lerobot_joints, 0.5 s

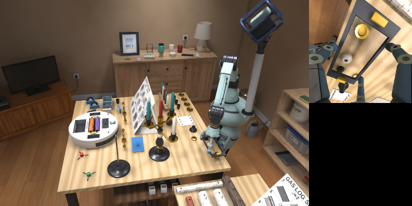R joints -54 40 92 -5 46 58, 324 446 74, 0 0 -100, 100 -1 0, 128, tips 0 -68 147, 63 38 146, -63 38 146. Torso joints 319. Base. Camera 914 1451 1080, -17 -83 -53, -98 19 2
{"j1.pos": -53.8, "j2.pos": 40.0, "j3.pos": 91.5, "j4.pos": -4.7, "j5.pos": 46.2, "j6.pos": 57.7, "grip.pos": 90, "thumb_x.pos": 0.0, "thumb_y.pos": -68.4, "thumb_z.pos": 146.6, "index_x.pos": 62.6, "index_y.pos": 38.1, "index_z.pos": 146.2, "middle_x.pos": -63.4, "middle_y.pos": 38.4, "middle_z.pos": 146.2, "t1.pos": 319.4, "forward.pos": 0.0, "left.pos": 0.0, "turn_left.pos": 0.0}

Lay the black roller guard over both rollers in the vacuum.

{"j1.pos": -49.6, "j2.pos": 27.9, "j3.pos": 105.9, "j4.pos": -5.1, "j5.pos": 43.5, "j6.pos": 73.5, "grip.pos": 80, "thumb_x.pos": 0.0, "thumb_y.pos": -63.4, "thumb_z.pos": 147.2, "index_x.pos": 61.9, "index_y.pos": 35.8, "index_z.pos": 146.5, "middle_x.pos": -62.6, "middle_y.pos": 36.1, "middle_z.pos": 146.6, "t1.pos": 319.4, "forward.pos": -0.1, "left.pos": -0.1, "turn_left.pos": 0.0}
